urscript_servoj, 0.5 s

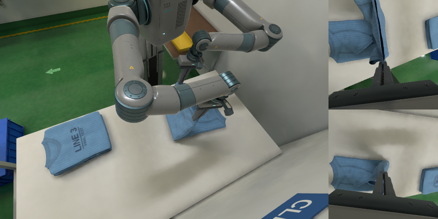R joints 92 33 -101 110 90 -92 101, 536 -186 259, -10 -20 -97, -41 -88 22, 4. L joints 80 8 -92 131 79 -81 98, 317 -86 259, -10 -20 -97, -40 -89 22, 4. Torso joints 855. Base. Camera 664 -541 921, -35 34 -87, 64 76 5
servoj([1.5986, 0.5805, -1.7653, 1.9153, 1.5733, -1.6143, 1.7670]) # right
rq_move(246) # right
servoj([1.3924, 0.1398, -1.5996, 2.2853, 1.3734, -1.4221, 1.7140]) # left
rq_move(246) # left
set_torso([0.855])
set_base([0.000, 0.000, 0.0000])

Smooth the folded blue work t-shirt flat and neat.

servoj([1.5073, 0.3805, -1.7918, 1.6919, 1.5279, -1.5910, 1.7587]) # right
rq_move(255) # right
servoj([1.3015, 0.3731, -1.6720, 2.3123, 1.2679, -1.3377, 1.5163]) # left
rq_move(255) # left
set_torso([0.856])
set_base([0.000, 0.000, 0.0003])
